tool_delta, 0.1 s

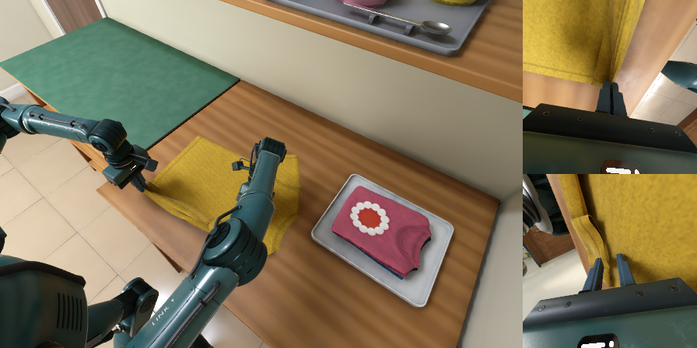R -53 662 321, -34 74 -58, 39 67 63, 25. L -355 653 438, 0 100 0, -52 0 -86, 2. Base. Camera 1492, -1 81 59, 100 1 0

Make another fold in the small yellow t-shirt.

R500496505 L500500500500500500498 B500500500
